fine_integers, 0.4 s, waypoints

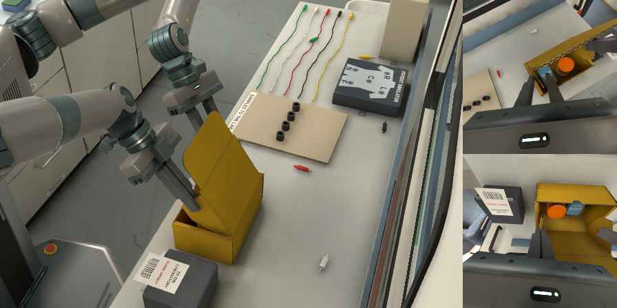R 603 -96 154, 60 -9 -79, 20 98 5, 2. L 611 74 156, 50 -28 -82, -49 -87 0, 30. Base. Camera 849 -760 956, -18 71 -69, 97 25 0
60282,-9645,15390,2746,24699,-247,214,61133,7416,15577,27671,-7235,8773,3038,0,0,0

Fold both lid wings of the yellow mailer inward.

60184,-9547,15229,2646,24638,-270,390,60684,7676,16001,27645,-7266,8716,3012,-2,8,-1
